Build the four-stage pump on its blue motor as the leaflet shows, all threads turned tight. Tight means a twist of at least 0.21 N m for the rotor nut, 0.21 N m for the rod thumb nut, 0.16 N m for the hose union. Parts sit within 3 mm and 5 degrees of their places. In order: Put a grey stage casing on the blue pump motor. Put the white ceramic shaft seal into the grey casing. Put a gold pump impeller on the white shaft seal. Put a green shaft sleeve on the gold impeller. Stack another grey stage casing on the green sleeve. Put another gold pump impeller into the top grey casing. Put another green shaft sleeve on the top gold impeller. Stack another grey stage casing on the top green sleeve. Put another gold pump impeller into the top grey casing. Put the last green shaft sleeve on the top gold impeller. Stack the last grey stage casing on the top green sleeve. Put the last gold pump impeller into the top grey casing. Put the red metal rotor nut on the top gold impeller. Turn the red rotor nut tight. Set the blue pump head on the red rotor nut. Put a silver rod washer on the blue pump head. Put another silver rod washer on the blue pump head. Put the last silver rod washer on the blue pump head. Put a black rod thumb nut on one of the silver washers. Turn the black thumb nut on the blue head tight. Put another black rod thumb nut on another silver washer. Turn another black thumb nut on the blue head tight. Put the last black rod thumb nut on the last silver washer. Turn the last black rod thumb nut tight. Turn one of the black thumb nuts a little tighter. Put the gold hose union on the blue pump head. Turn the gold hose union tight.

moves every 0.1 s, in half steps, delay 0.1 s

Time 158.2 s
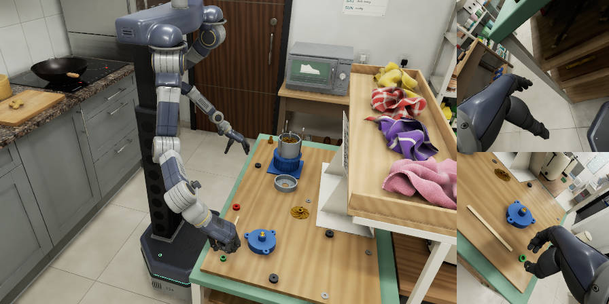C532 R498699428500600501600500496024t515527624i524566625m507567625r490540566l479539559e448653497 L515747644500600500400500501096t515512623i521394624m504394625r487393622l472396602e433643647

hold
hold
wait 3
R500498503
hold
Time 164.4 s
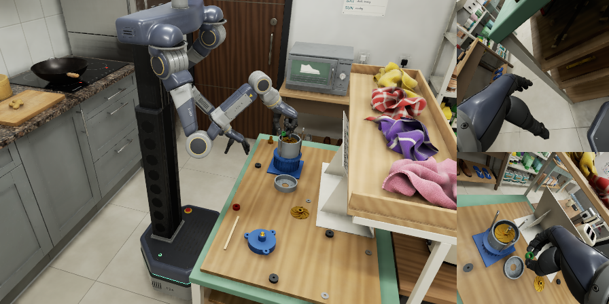C532 R558652539500600498597500523012t515533624i523561625m506560625r490542559l478540554e483650507 L515747644500600500400500501096t515512623i521394624m504394625r487393622l472396602e433643647

R536488576500494500500
R529508560501496498500
R517530537
R506542518
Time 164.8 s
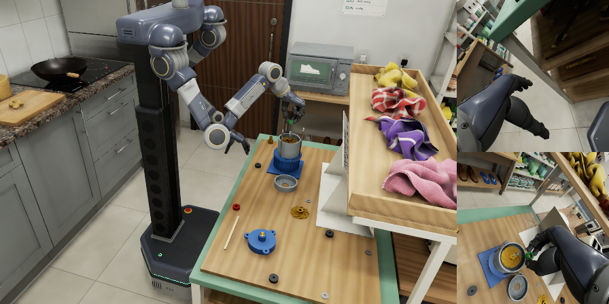C532 R566651554500600498596501528012t515533624i523561625m506560625r490542559l478540554e491647511 L515747644500600500400500501096t515512623i521394624m504394625r487393622l472396602e433643647

R501540506
R497530500t499505499i500497499
R498516499
hold
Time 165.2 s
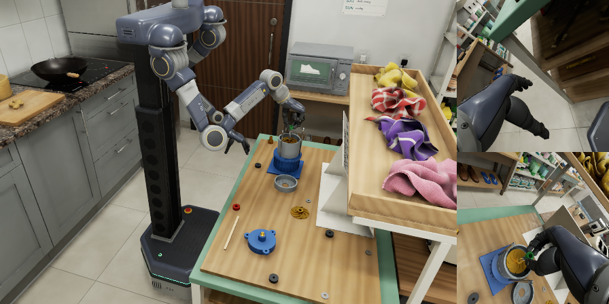C532 R566659555500600499596500527012t514533624i524560625m506559625r490542559l478540554e487650512 L515747644500600500400500501096t515512623i521394624m504394625r487393622l472396602e433643647

hold
hold
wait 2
R495500496
hold
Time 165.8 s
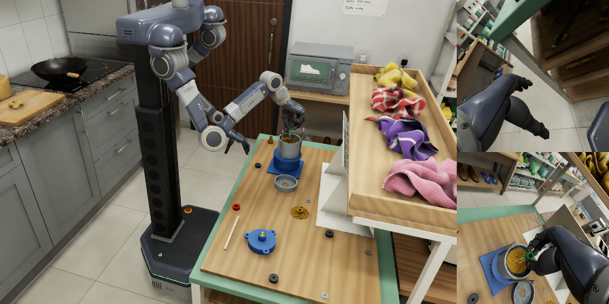C532 R566659555500600499596500527012t514533624i524560625m506559625r490542559l478540554e487650512 L515747644500600500400500501096t515512623i521394624m504394625r487393622l472396602e433643647

hold
hold
R497498503t501506498i499497499
R497500503
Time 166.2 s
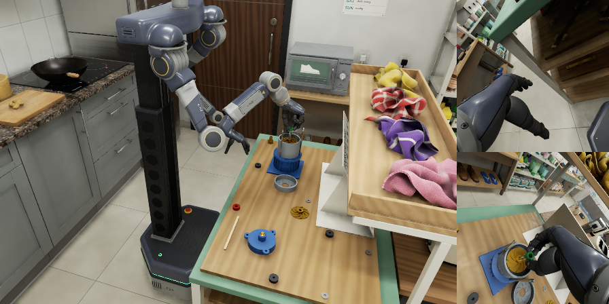C532 R566659555500600499596500527012t514533624i524560625m506559625r490542559l478540554e486650512 L515747644500600500400500501096t515512623i521394624m504394625r487393622l472396602e433643647

R499504502
R499510502
R497514500e493502497
R498520499
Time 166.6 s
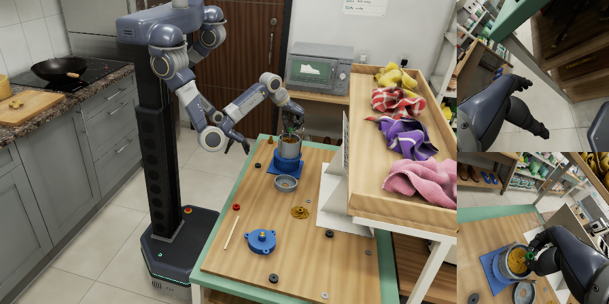C532 R566661555500600499596500528012t514533624i524560625m506559625r490542559l478540554e486650512 L515747644500600500400500501096t515512623i521394624m504394625r487393622l472396602e433643647

R498530499
R497536500
R497528500
R497518500t501504499i500498499m500498499
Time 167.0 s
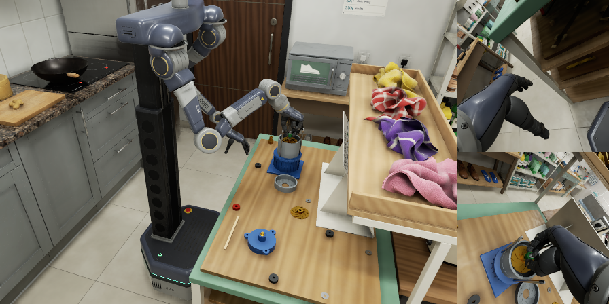C532 R566668555500600499596500527012t514533624i523560625m506559625r490542559l478540554e482653513 L515747644500600500400500501096t515512623i521394624m504394625r487393622l472396602e433643647

R497510500t500501500i500499500m500499500
Rt500499500i500501500m500501500
Rt500498500i500502500m500502500
Rt500497500i500504500m500504500
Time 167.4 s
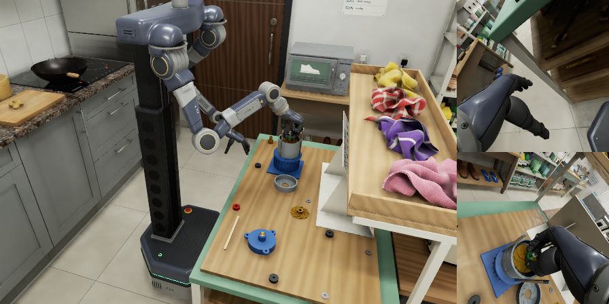C532 R566670555500600499596500527015t514531624i524561625m506561626r490542559l478540554e481653513 L515747644500600500400500501096t515512623i521394624m504394625r487393622l472396602e433643647

Rt500496500i500504500m500505500
Rt500497500m500505500r500500501l500500501
Ri500502500r500498503l501499502
Rr500498504l501499504
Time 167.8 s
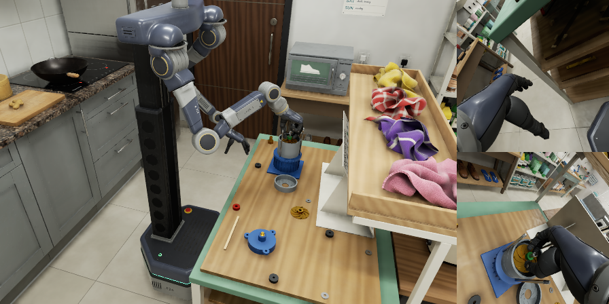C532 R566670555500600499596500527023t514528624i524565625m506566626r490541560l478540555e481653513 L515747644500600500400500501096t515512623i521394624m504394625r487393622l472396602e433643647

Rl501499504
Rr500500502l500500503
Rt501500500r500500502
Rr500500502l500500501
R498496499r500500502
R498486499
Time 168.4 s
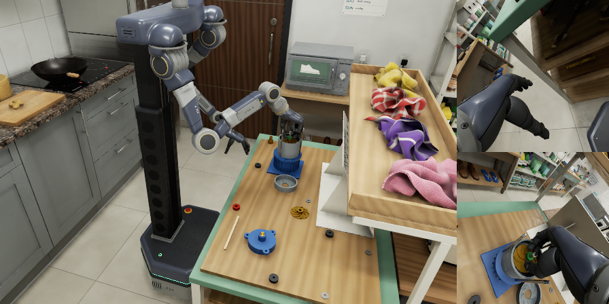C532 R566670555500600499596500527024t515528624i524566625m506567626r490540565l479539559e481653513 L515747644500600500400500501096t515512623i521394624m504394625r487393622l472396602e433643647

R497470500
R497444500
R497424497
R494428485500502500500
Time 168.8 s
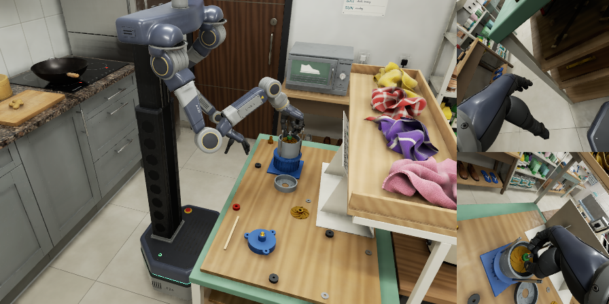C532 R566661555500600499596500527024t515528624i524566625m506567626r490540566l479539559e487650512 L515747644500600500400500501096t515512623i521394624m504394625r487393622l472396602e433643647

R492440465500506500500t500495500i500504500m500504500
R489460437500512500500t500487500i500513500m500512500
R486480416499514502500t500479500i500521500m500520500e483500471
R485514411497516500500t500475500i500525500m500525500e459514477
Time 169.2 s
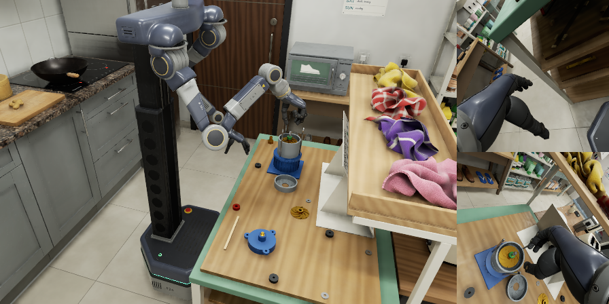C532 R565650548501600499597500523033t515523624i524571625m506571626r490540566l479539559e489647509 L515747644500600500400500501096t515512623i521394624m504394625r487393622l472396602e433643647

R486548419498518499500t500474499i500526499m500526499e441528493
R487572433498516499500t500480498i500519498m500520499e433536510
R490580446497516500500i500510499
R493576461497512500500
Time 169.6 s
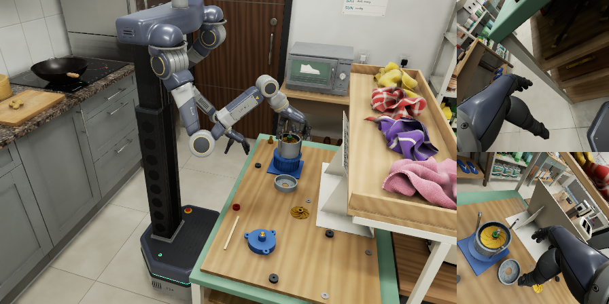C532 R562661528500600497600500509096t515490623i524604624m506604625r490540566l479539559e474655508 L515747644500600500400500501096t515512623i521394624m504394625r487393622l472396602e433643647

R495570475498506499500m500501500
R495566483
R496566489
R498564496
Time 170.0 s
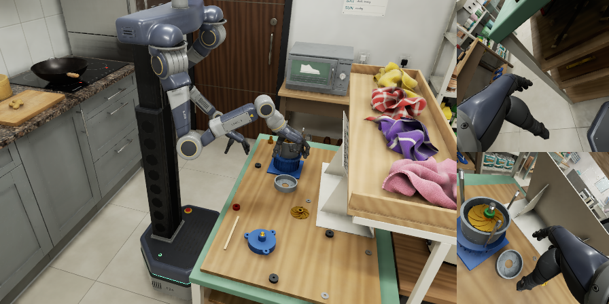C532 R561677523500600497600500505096t515488623i524606624m506606625r490540566l479539559e465659514 L515747644500600500400500501096t515512623i521394624m504394625r487393622l472396602e433643647

R497564500
R499564502
R499562502
R497548500
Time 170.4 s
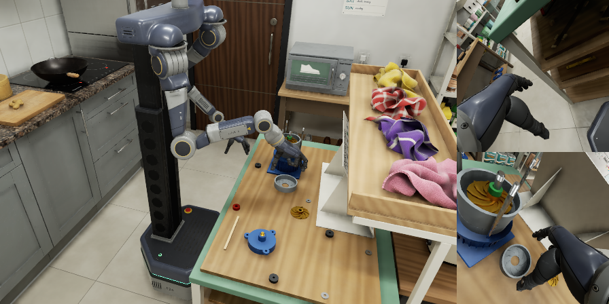C532 R561690522500600497600500505096t515488623i524606624m506606625r490540566l479539559e461660517 L515747644500600500400500501096t515512623i521394624m504394625r487393622l472396602e433643647

R497532500
R497516500500502500500
hold
hold
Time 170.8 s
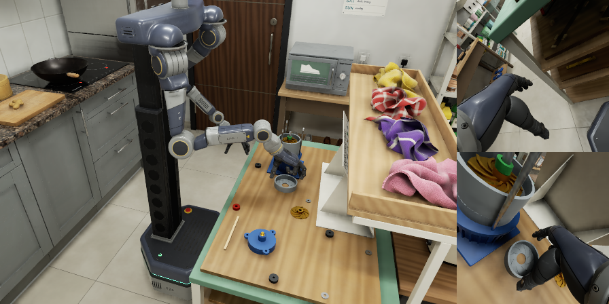C532 R561698522500600497600500504096t515488623i524606624m506606625r490540566l479539559e459661520 L515747644500600500400500501096t515512623i521394624m504394625r487393622l472396602e433643647

hold
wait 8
R500506500
R500514500
R499520502
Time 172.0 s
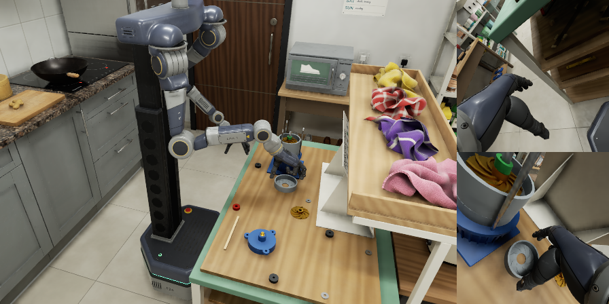C532 R561699522500600497600500504096t515488623i524606624m506606625r490540566l479539559e459661520 L515747644500600500400500501096t515512623i521394624m504394625r487393622l472396602e433643647

R497524500
R497522500500498500500
R499516502
hold
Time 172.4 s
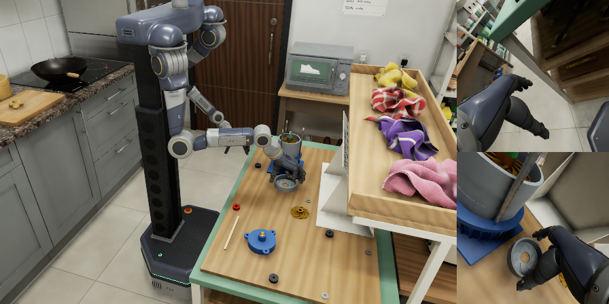C532 R561704522500600497600500505096t515488623i524606624m506606625r490540566l479539559e458661520 L515747644500600500400500501096t515512623i521394624m504394625r487393622l472396602e433643647

R497502500
hold
Rt500511502i500496501m500494500
hold
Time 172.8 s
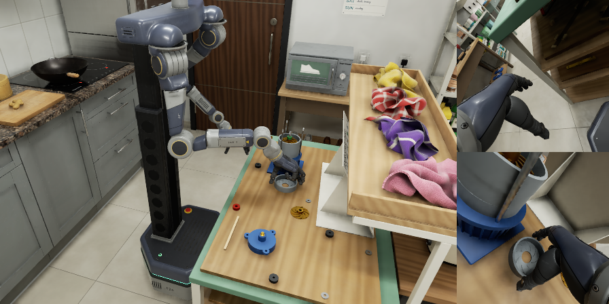C532 R561704523500600497600500505096t515490623i524604625m506605625r490540566l479539559e458661521 L515747644500600500400500501096t515512623i521394624m504394625r487393622l472396602e433643647

Ri500494500m500494500
Rt500500501i500495500m500494500
Rt500498500i499500500m500494500
Rt500505501i500499501m500499501
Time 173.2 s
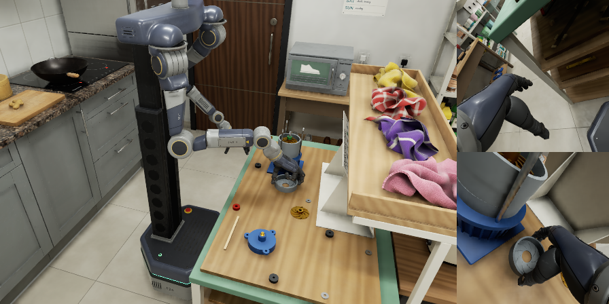C532 R561704522500600497600500505090t515494625i524599625m506598625r490540566l479539559e458661521 L515747644500600500400500501096t515512623i521394624m504394625r487393622l472396602e433643647

Rt500514501i500496501m500499501r500501498l500500498
Rt500519501i500492501m500495500r500500497l501500497
Rt500516501i499492501m500492500
Rt501514501i499491502r500500497l501501497
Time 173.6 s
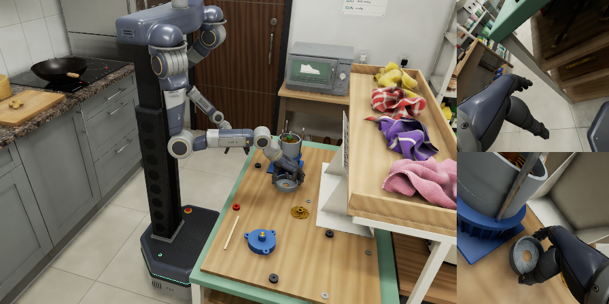C532 R561704522500600497600500505086t515499625i524600625m506599625r490540563l479539557e458661521 L515747644500600500400500501096t515512623i521394624m504394625r487393622l472396602e433643647

Rr500500497
Rr500500497l500500498
Rt500514501r500500497l500500498
hold
Rr500501497l500501498
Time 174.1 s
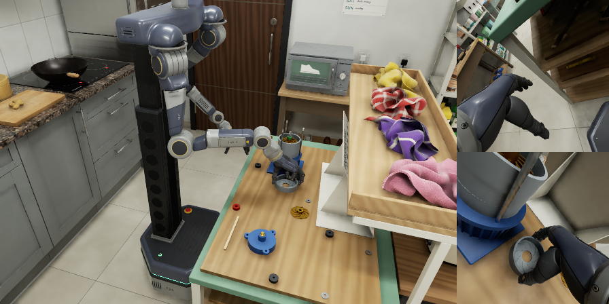C532 R561704522500600497600500505086t515498625i524599626m506599625r490540559l479540553e458661521 L515747644500600500400500501096t515512623i521394624m504394625r487393622l472396602e433643647

R499490502
R499478502
R498456499r499501499l500501499
R498428499
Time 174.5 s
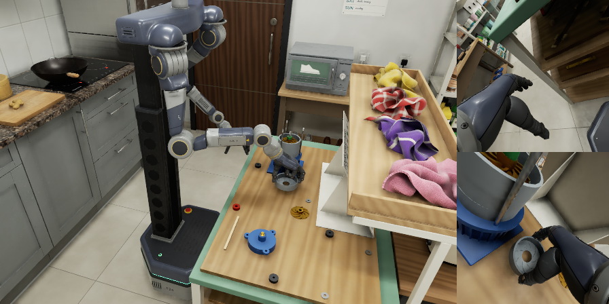C532 R561701523500600497600500505086t515498625i524599626m506599625r490541557l479540552e458661520 L515747644500600500400500501096t515512623i521394624m504394625r487393622l472396602e433643647

R499406502e523490472
R499396504r500501499l500501499
R498392506500498500500
R498390512500494500500
